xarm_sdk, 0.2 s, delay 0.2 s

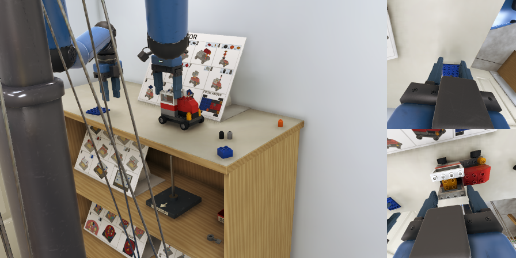R 425 148 109, 0 0 -100, 2 -100 0, 73. L 365 381 71, 0 0 -100, -100 -7 0, 40. Base. Camera -445 -737 458, 69 62 -36, 66 -75 -3
right.set_servo_cartesian([424.6, 148.2, 108.7, -179.9, 0.2, 1.2])
right.set_gripper_position(657)
left.set_servo_cartesian([365.0, 380.9, 71.2, 179.8, -0.2, -86.1])
left.set_gripper_position(365)
base.move(0.0, 0.0, 0.0)

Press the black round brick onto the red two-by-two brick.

right.set_servo_cartesian([424.6, 148.5, 119.5, -180.0, 0.1, 1.2])
right.set_gripper_position(702)
left.set_servo_cartesian([364.8, 380.9, 71.1, 179.8, -0.2, -86.1])
base.move(0.1, 0.1, 0.0)
